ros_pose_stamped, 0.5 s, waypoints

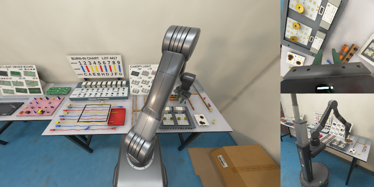R 429 -331 108, 0 0 -100, 86 51 0, 32. Base. Head 0 45. Camera -88 -2 709, 71 0 -71, 0 -100 0
pose: {position: {x: 0.4291, y: -0.3309, z: 0.1078}, orientation: {x: 0.496, y: 0.868, z: -0.001, w: 0.000}}
gripper: {position: 0.0316}
base: {forward: 0.0000, left: 0.0000, turn_left: 0.000}
head: {pan: -0.001, tilt: 0.784}

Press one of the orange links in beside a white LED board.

pose: {position: {x: 0.5095, y: -0.3134, z: 0.0939}, orientation: {x: 0.065, y: 0.998, z: 0.000, w: -0.001}}
gripper: {position: 0.0346}
base: {forward: 0.0000, left: 0.0002, turn_left: 0.000}
